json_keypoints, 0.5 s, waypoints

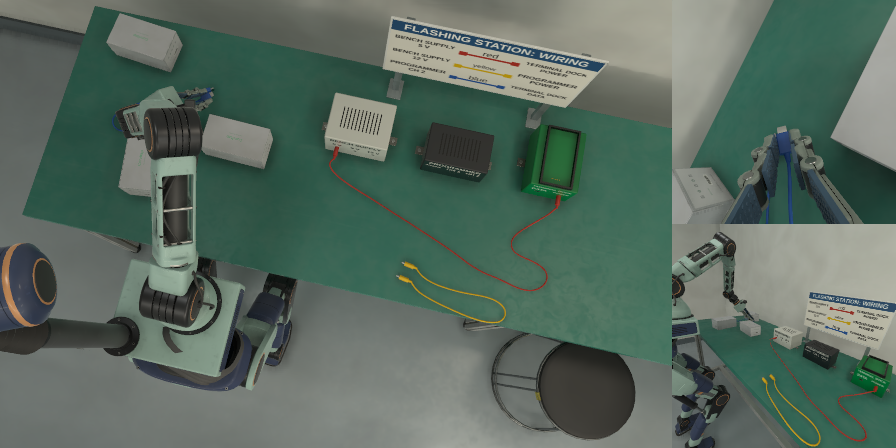R 571 145 827, 61 -24 -76, -69 -64 -35, 16. Base. Camera 8 -356 2317, 20 5 -98, 22 -98 0
{"arm": {"points": [498.3, 174.2, 917.8, 583.2, 156.9, 833.0, 558.8, 134.0, 820.6]}, "base": [0.0, 0.0, 0.000]}

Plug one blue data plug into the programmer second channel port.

{"arm": {"points": [499.0, 139.1, 938.5, 577.2, 152.1, 847.8, 563.9, 141.5, 837.1]}, "base": [-0.1, -0.1, 0.000]}
